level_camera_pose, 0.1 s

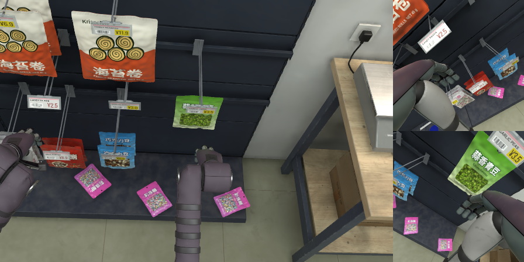R 145 1179 546, -2 100 -1, 1 1 100, 100, tips 15 -15 140, 21 99 141, 4 100 141, -13 100 136, -27 102 121. L -342 1100 523, 0 100 0, 2 0 -100, 114, tips 15 24 137, 21 -109 141, 4 -109 140, -13 -110 136, -28 -111 118. Camera 1960, 10 85 51, 99 -12 0
R536795387498600499501501600100t500500500i500500500m500500500r500500500l500500500 L414775381500600500502500400114t500500500i500500500m500500500r500500500l500500500

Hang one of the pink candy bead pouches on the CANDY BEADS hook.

R544808394492600497506503600079t500512500i500488500m500488500r500488500l500490499 L410775369500600500505500400114
